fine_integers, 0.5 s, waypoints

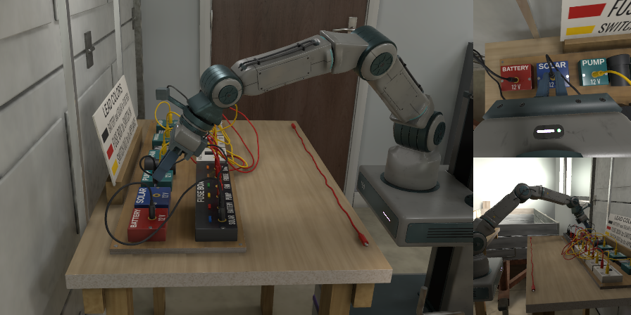R 754 301 873, 56 1 -83, 1 -100 0, 11. Base. Camera 672 1223 1266, -8 -93 -36, -100 7 3
75400,30090,87290,-29969,-99,-9249,1095,0,0,0

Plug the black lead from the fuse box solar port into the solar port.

75241,29995,86053,-29986,-116,-9246,0,1,0,2
